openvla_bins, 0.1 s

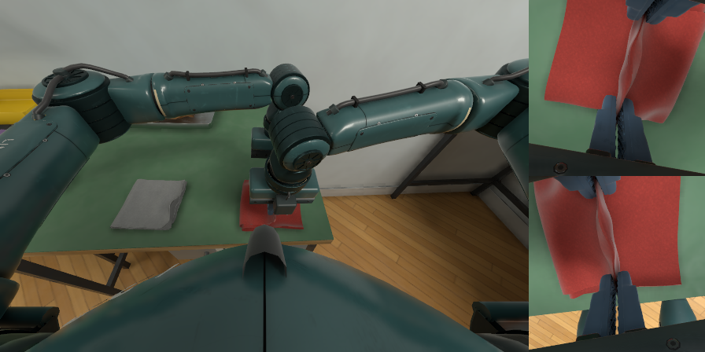R 21 70 403, -10 55 83, 99 0 11, 5. L 20 1 462, -9 71 70, -99 -3 -10, 5. Base. Head 0 50. Camera 1228, 0 -64 -77

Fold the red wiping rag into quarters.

129 129 130 128 128 128 0 129 129 129 128 128 128 15 128 128 128 128 128
